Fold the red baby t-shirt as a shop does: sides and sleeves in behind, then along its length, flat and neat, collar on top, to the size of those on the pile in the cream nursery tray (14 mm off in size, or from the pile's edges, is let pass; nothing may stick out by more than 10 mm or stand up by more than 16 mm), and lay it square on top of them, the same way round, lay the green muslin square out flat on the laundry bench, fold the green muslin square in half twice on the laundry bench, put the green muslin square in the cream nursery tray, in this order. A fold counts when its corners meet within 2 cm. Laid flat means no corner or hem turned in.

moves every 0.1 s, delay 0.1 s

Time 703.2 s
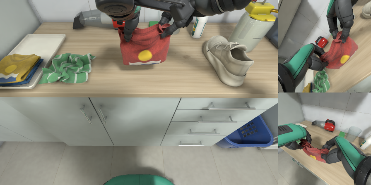C552 R517549345443582493479494598003t516539623i523558625m506558624r490543556l478542551e616524271 L491551345484595527483524405003t516461623i524442625m505443625r490457556l478459551e410515294 E500546

hold
B501503503
B505512512
B510524525
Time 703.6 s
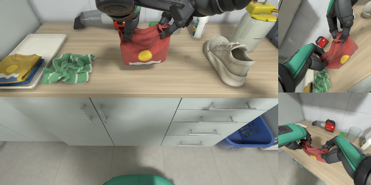C552 R517549345443582493479494598003t516539623i523558625m506558624r490543556l478542551e615524271 L491551345483595527483524405003t516461623i524442625m505443625r490457556l478459551e410515294 E500546

L493501502 B514535537
B518545546
B521552554
B521556558
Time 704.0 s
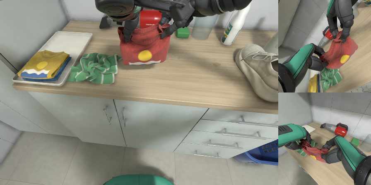C552 R517549345443582493479494598003t516539623i523558625m506558624r490543556l478542551e619524267 L491551344483595527483524405003t516461623i524443625m505443625r490457556l478459551e414515294 E500546

B521557559
B521554557
B519549552
B516542543
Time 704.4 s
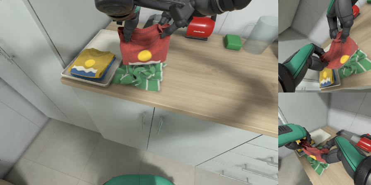C553 R517549345443582493479495598003t516539623i523558625m506558624r490543556l478542551e620524268 L491551344484595527483524405003t515461623i524443625m505443625r490457556l478459551e414515294 E500546

R503499498500500500500 B513531532
B508518520
hold
hold
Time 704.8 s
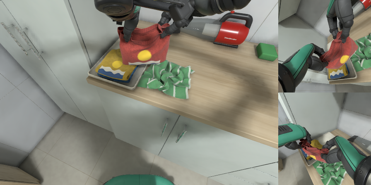C553 R517549345444582492479495598003t517539623i523558625m506558624r490543556l478542551e618524271 L491552344484595527483524404003t515461623i524443625m505443625r490457556l478459551e412515293 E500546

hold
hold
hold
hold
